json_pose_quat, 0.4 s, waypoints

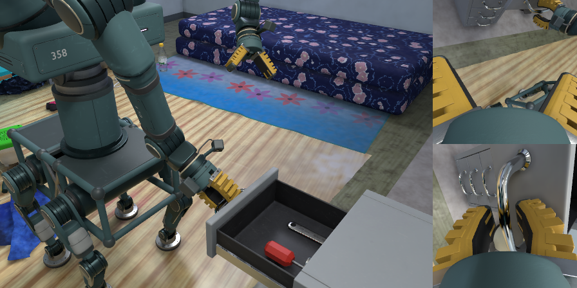R 551 0 31, 75 21 -63, 64 0 77, 27. L 386 302 194, 54 -55 -64, -44 -83 34, 87. Camera 946 -495 583, -55 64 -54, 76 65 -1
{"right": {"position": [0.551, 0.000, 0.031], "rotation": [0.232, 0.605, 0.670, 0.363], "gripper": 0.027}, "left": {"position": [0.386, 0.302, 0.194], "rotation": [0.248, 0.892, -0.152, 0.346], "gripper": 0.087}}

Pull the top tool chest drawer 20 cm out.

{"right": {"position": [0.520, -0.009, 0.056], "rotation": [0.230, 0.604, 0.670, 0.364], "gripper": 0.035}}
